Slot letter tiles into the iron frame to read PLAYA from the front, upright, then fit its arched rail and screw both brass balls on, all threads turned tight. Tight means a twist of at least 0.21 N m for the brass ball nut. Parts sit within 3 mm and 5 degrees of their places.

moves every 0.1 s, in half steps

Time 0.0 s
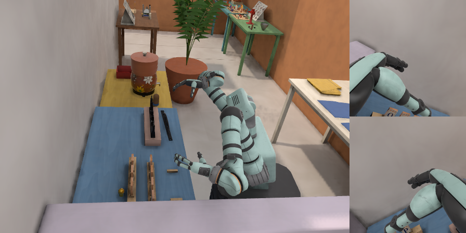C533 R528662552449534421415494552081t513490603i518589604m503590605e567685638 L531675450458512590591513540081t513510603i518411604m503411605e577652487

R502498500 L502498500
R504492500 L504494500
R506484500e508486502 L506484500e496494502
R508474498500500502500e516472505 L508472500500500502500e494484502
R510462500e520462505 L508464500e494474500
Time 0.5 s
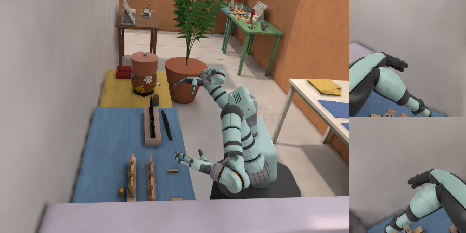C533 R529658552449534421415493552081t513490603i518589604m503590605e570682638 L532671450458511590591514540081t513510603i518411604m503411605e577650488

R508458500e520458505 L508458500e492470502
R506452500e520452503 L506450500e492470504
R502446500e520450499 L502446500e492472506
R500448500500500500500e518454499 L500450500e492474506
R500456500e514458499 L500456498e494472504
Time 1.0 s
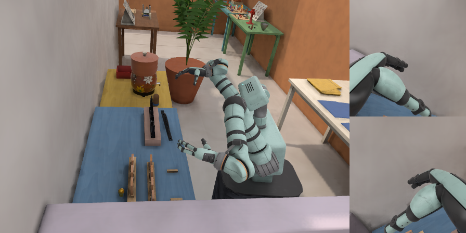C533 R529645552449534421415493552081t513490603i518589604m503590605e576668639 L533657450459511590591514540081t513510603i518411604m503411605e577640489

R502458500e514460501 L502458498e494472502
R504458500e514460501 L504458500500500502500e494472504
R502456500e512460499 L502458500e496472504
R502458500e512460499 L502460500e496474504
R502464500e510462500 L502464500e496474504
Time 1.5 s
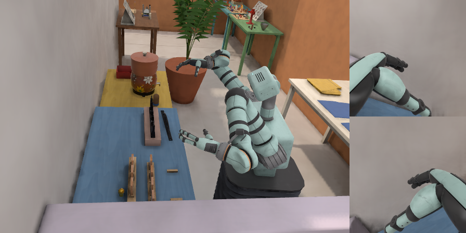C533 R530633552449534421415493552081t513490603i518589604m503590605e580656639 L533646450459511590591515540081t513510603i518411604m503411605e577631489

R500460500e510462500 L500460500e496472504
R500456500e510458498 L500456500e496472504
R502456498e510458498 L502458498e496472504
R502462500e510460500 L502460498e496472502
R502458500e510460500 L502458500e496472504
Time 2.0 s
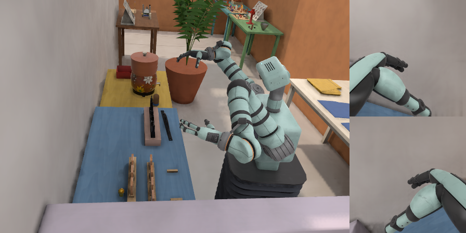C533 R529622552449534421415493552081t513490603i518589604m503590605e583644639 L532635450459511590591515540081t513510603i518411604m503411605e578622489

R502456500e508458498 L502458500e496472504
R500458500e508460498 L502458500e496472504
R500458500e508460498 L500458500500500498500e496474504
R500460500e506460498 L500460500e496474504
R500462498e506462498 L502462500e496472502
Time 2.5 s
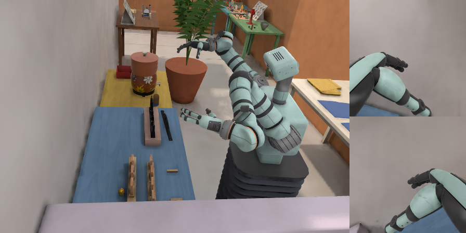C533 R528611552449534421415493552081t513490603i518589604m503590605e586632638 L532624450459511590591514540081t513510603i518411604m503411605e578613490

R502460498e504460498 L502462500e496472502
R502462500500500498500e506462500 L500464498e496472502
R500470500e504466502 L500470498e496472500
R500482500e502476502 L502480500e496480500
R500490500e502488502 L502490500e496494502
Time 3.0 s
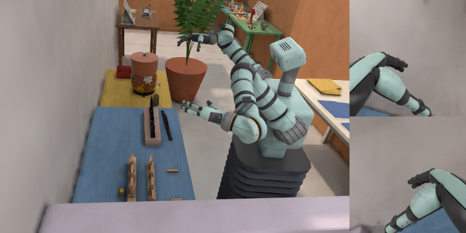C533 R528604552450534421415494552081t513490603i518589604m503590605e587623639 L532617450459511590591514540081t513510603i518411604m503411605e577605490

R502496500 Le496504502
hold
hold
R504494500
hold
R504496498
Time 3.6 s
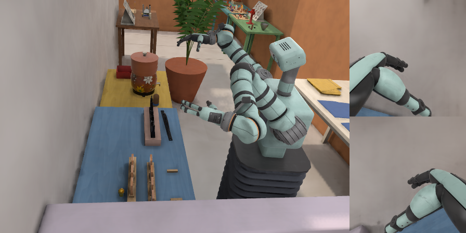C533 R528604552450534421415494552081t513490603i518589604m503590605e587622639 L531617450459511590591514540081t513510603i518411604m503411605e577605490

R506500496498498498500
R508508492496492492500
R507516486493488488500
R511522479491484484500e494514504
R517526475487480479500e494516504
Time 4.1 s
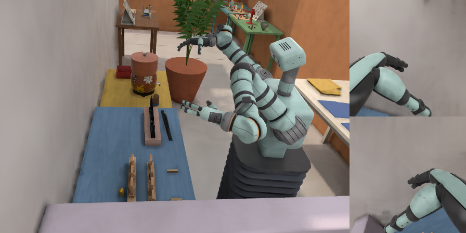C533 R530608548460534415410504544081t513490603i518589604m503590605e586625639 L531617450459511590591514540081t513510603i518411604m503411605e577605490

R521528471483478475500e492520504
R527528469479474471500e490526504
R534526466474470465500e490532508
R538522466468468462500e488536507
R543512470460466458500e490540508
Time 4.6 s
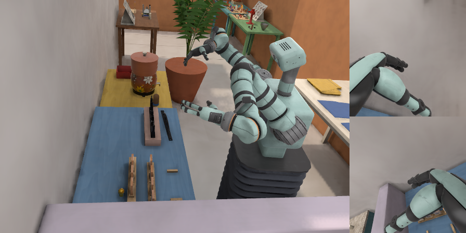C533 R538616539492520402409539516081t513490603i518589604m503590605e584632640 L532617450459511590591514540081t513510603i518411604m503411605e577605490

R545502476454466454500e495544512
R543490482448468450500e494546510
R538474492441470447500e495554512
R528460507435474441500e494556508
R513452521431478437500e499558512
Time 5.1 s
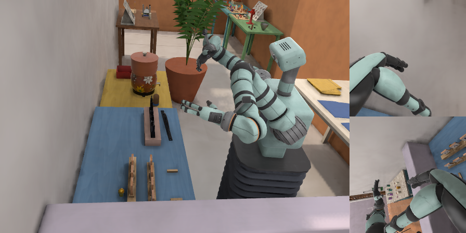C533 R549610536517465408442572462081t513490603i518589604m503590605e583645644 L531617450459511590591514540081t513510603i518411604m503411605e577605490

R496448538427482433500e503560512
R475450557422486428500e507568514
R450460577420492424500e509572512
R428476592422498420500e515570513
R413502604424502414500e519568511
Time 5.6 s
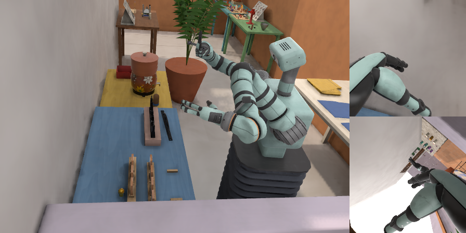C533 R537598556476414455495547412081t513490603i518589604m503590605e586661647 L531617450459511590591514540081t513510603i518411604m503411605e577605490

R405532611428506409500
R403566611431508405500
R409596609435510403500e533566510
R425624604439510403500e536566508
R446646593445508405500e542562508
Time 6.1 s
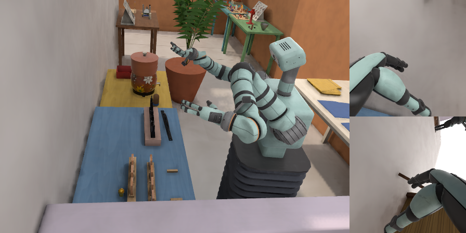C533 R509621587409459505502483401081t513490603i518589604m503590605e595678651 L531617450459511590591514540081t513510603i518411604m503411605e577605490

R470658582451506404500e546556508
R497662568457504408500e552552507
R525660555464500414500e556548507
R550648544466494418500e561542509
R570632531470490423500e561534509
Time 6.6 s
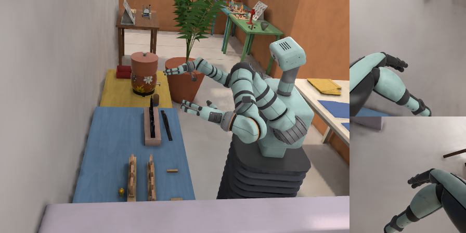C533 R510668605411544505474457414081t513490603i518589604m503590605e611692654 L532617450459512590591514540081t513510603i518411604m503411605e577605490

R583612522473486431500e562528507
R591590516475482437500e562522505
R597570511475480445500e558516505
R596552507478480455500e558510505
R594538505480478461500e554506503
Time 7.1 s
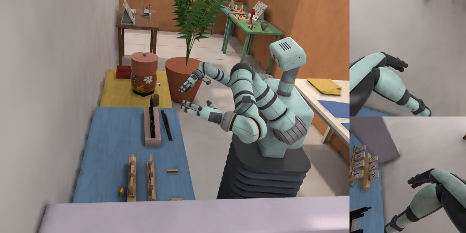C533 R536694610448583478463455419081t513490603i518589604m503590605e629698656 L532617450459512590591514540081t513510603i518411604m503411605e577605490

R588522506480478467500e550502504
R580512506483480475500e544500502
R572506504485482479500e540500502
R562500503485484483500e534498502
R550498502487486489500e528496501
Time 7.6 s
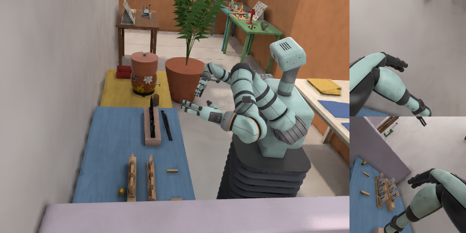C533 R558698611474586457467450420081t513490603i518589604m503590605e641699656 L532617450459512590591514540081t513510603i518411604m503411605e577605490

R540494502490488492500e522496501
R532494500494492494500e516496501
R520496499496494496500e508498500
R510496500e502498500
Re500498500
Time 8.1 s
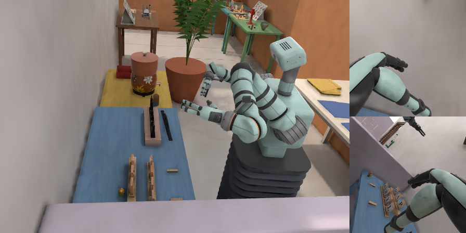C533 R565697612481585450470447421081t513490603i518589604m503590605e646698656 L532617451459512590591514540081t513510603i518411604m503411605e577605490

hold
hold
hold
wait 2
R504494496
hold
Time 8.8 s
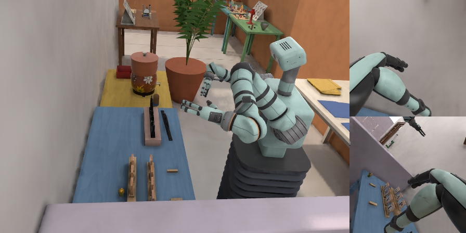C533 R566697612481585450470447421081t513490603i518589604m503590605e646698656 L532617451459512590591514540081t513510603i518411604m503411605e577605490

R504496496
hold
R502496498
hold
Le508492498
Le520476493
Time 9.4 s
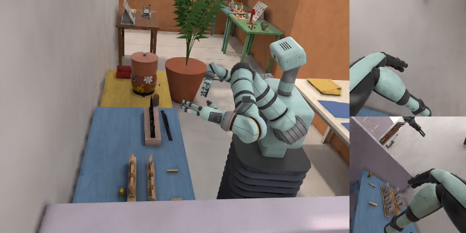C533 R566697611481585450470447421081t513490603i518589604m503590605e646698656 L531617451459512590591514540081t513510603i518411604m503411605e578604490

Le529464489
Le537458484
Le541458480
Le531472484
hold
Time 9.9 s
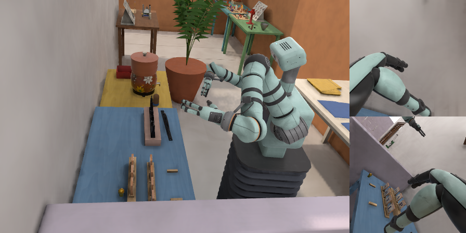C533 R566697611481585450470447421081t513490603i518589604m503590605e646698656 L532617450459511590591514540081t513510603i518411604m503411605e587594485

hold
hold
hold
hold
B502495501
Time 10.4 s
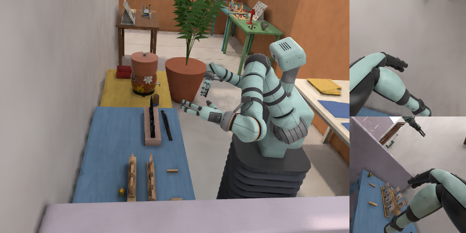C533 R566697611481585450470447421081t513490603i518589604m503590605e646698656 L531617451459512590591514540081t513510603i518411604m503411605e587594485

B505486503
B509476506
B512466508
B515458510
B518452512
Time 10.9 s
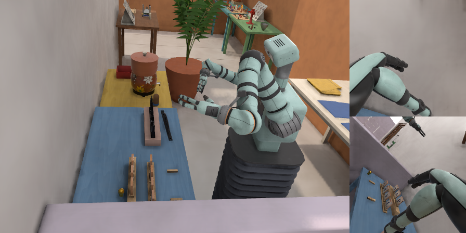C533 R559697624482585450472447420081t513490603i518589604m503590605e637698672 L529617462456511589590514542081t513510603i518411604m503411605e583594500

B520446513
B521442514
B523440515
B523440514
B522440514
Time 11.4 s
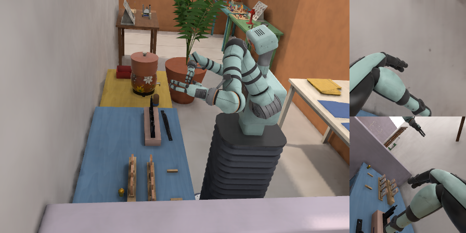C533 R542697652485585449476447419081t513490603i518589604m503590605e618698703 L520617489452511587587514547081t513510603i518411604m503411605e573594528

B521442514
B520447513
B517453511
B514460509
B511469508
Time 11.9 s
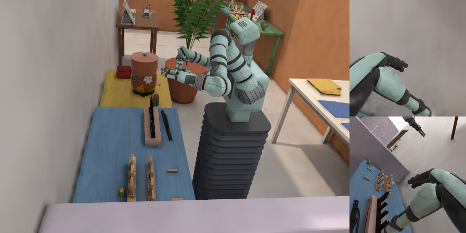C533 R526697676487584448480447418081t513490603i518589604m503590605e600698730 L512617513448512584585514551081t513510603i518411604m503411605e564594553

B508478506
B505488503
hold
hold
hold
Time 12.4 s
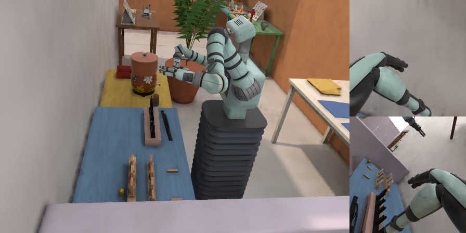C533 R522697680488585448481447417081t513490603i518589604m503590605e595698736 L510617516447511584584514552081t513510603i518411604m503411605e561594558

hold
hold
hold
hold
hold
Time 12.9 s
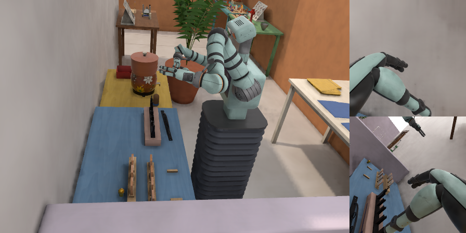C533 R522697681488585448481447418081t513490603i518589604m503590605e595698736 L510617517447512584584514552081t513510603i518411604m503411605e561594559

hold
E501501
E507517
E517545
E529575
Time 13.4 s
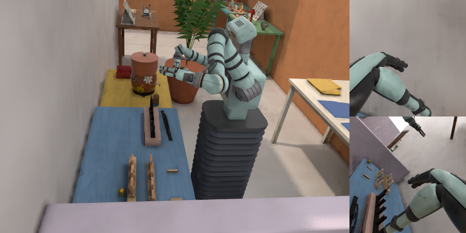C533 R522697680488585448481447417081t513490603i518589604m503590605e595698736 L510617516447511584584514552081t513510603i518411604m503411605e561594559

E536592
E534588
E524562
hold
hold
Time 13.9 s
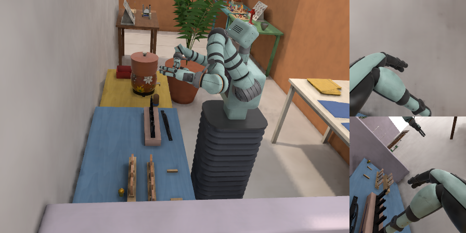C533 R522697680488585448481447418081t513490603i518589604m503590605e595698736 L510617516447512584584514552081t513510603i518411604m503411605e561594559

hold
hold
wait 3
L503500497498500499500
L502504492492498498500
L500512485481494495500
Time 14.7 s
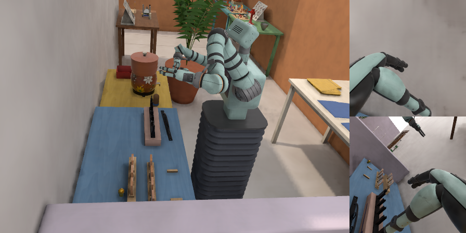C533 R522697680488585448481447418081t513490603i518589604m503590605e595698736 L510618516446514583584515552081t513510603i518411604m503411605e560594559

L496522478470492489500
L495530467457492484500
L495538459444490478500
L496544449433490473500
L500544440422492467500e452556509
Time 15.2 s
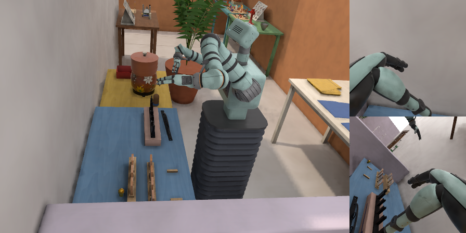C533 R522697680488585448481447417081t513490603i518589604m503590605e595698736 L508629505447559561584523550081t513510603i518411604m503411605e552602560

L503542432410496460500e449568512
L504534428400500451500e449576512
L507522425390506442500e449588517
L504502426384510434500e452596514
L498480433381514427500e458608517
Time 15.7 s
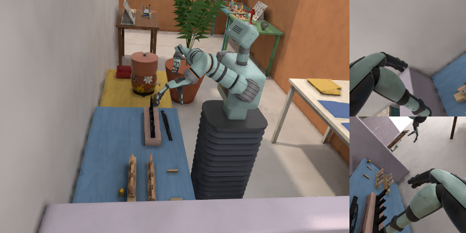C533 R522697680488585448481447417081t513490603i518589604m503590605e595698736 L511638483492597476596514525081t513510603i518411604m503411605e539624563

L490456447383516423500e464612509
L484432462388510427500e471612500
L486410475397502439500e480604484
L493392488406494457500e485590465
L504382501416486474500e491580445
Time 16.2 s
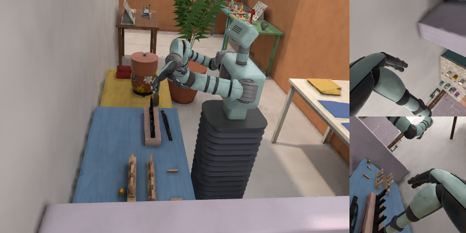C533 R522697681488585448481447418081t513490603i518589604m503590605e595698736 L508615471534523409593474528081t513510603i518411604m503410605e532651559

L510380517418484487500e496574434
L501388542419486492500e503570424
L478408571418492489500e509570415
L447440597418498483500e520576416
L419482616416504474500e526574414
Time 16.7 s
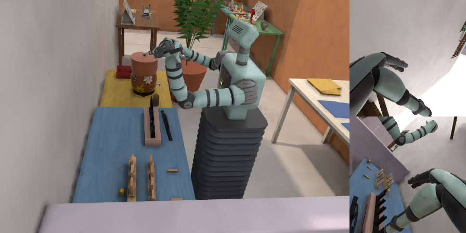C533 R522697680488585448481447418081t513490603i518589604m503590605e595698736 L503586488540450423586493550081t513510603i518411604m503410605e533669540

L397528629413508461500e538576411
L390570637397496439500e552576405
L418574637362456421500e565564396
L462544618340410427500e562538405
L491518591335380451500e551514423
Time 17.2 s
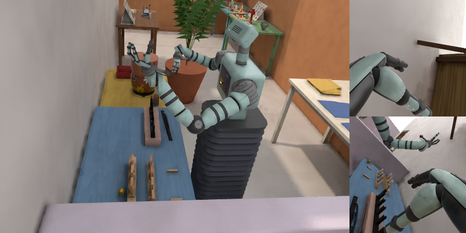C533 R522697680488585448481447418081t513490603i518589604m503590605e595698736 L477597528492403522564512576081t513510603i518411604m503410605e547687516

L494516567340370471500e541500437
L479534538349372482500e536494446
L461558506357384482500
L447586475374406475500
L441614452396432462500e531496463
